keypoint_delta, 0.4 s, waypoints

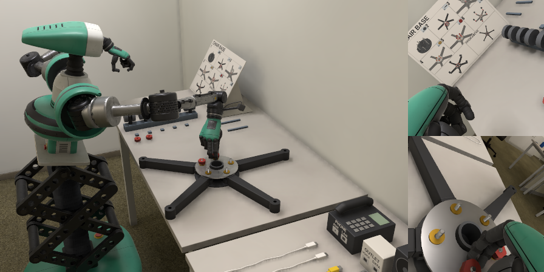R 18 894 1562, 2 100 1, -29 1 -96, 20, tips 14 29 124, 23 65 125, 5 63 124, -10 42 56, -22 42 51. L -425 772 2196, 1 100 1, -99 1 -12, 21, tips 17 -22 107, 17 -72 108, 7 -44 75, -9 -40 66, -22 -39 60. Base. Camera 954, -1 46 89, 100 3 0

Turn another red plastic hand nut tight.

R501501500500501505497501496t500499500i500501500m500501500r500500500l501499501 L500499500t499499500i500501500m499500500r500501500l500500499 B500500500
